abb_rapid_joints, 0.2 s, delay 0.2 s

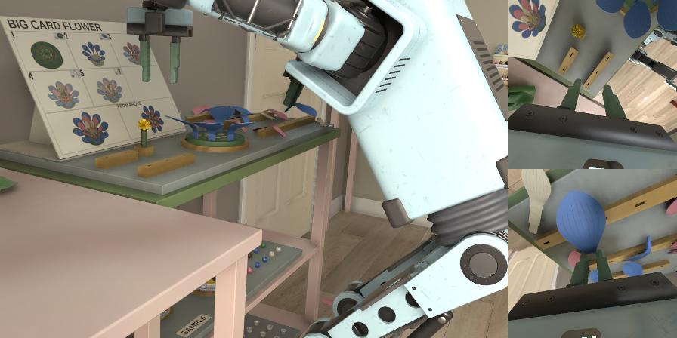R joints 124 81 -91 137 72 -81 -112, 428 -345 886, 36 -5 -93, 16 99 1, 15. L joints 153 63 -103 122 -70 95 -10, 414 290 991, 0 0 -100, -93 -38 1, 40. Torso joints 343. Base. Camera -219 1121 1085, 44 -86 -25, -88 -47 5
T_ROB_R: MoveAbsJ [123.7,80.5,-91.3,137.3,71.5,-81.4,-112.3], vmax, fine, tool0;
T_ROB_R: g_MoveTo 15.4;
T_ROB_L: MoveAbsJ [152.5,63.0,-103.0,121.8,-70.1,95.3,-9.5], vmax, fine, tool0;
T_ROB_L: g_MoveTo 40.3;
Set_torso [343.1];
Set_base [0.0,0.0,0.0];

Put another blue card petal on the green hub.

T_ROB_R: MoveAbsJ [124.3,80.6,-90.5,137.3,72.5,-82.1,-112.6], vmax, fine, tool0;
T_ROB_R: g_MoveTo 12.8;
Set_base [-0.2,0.2,0.0];
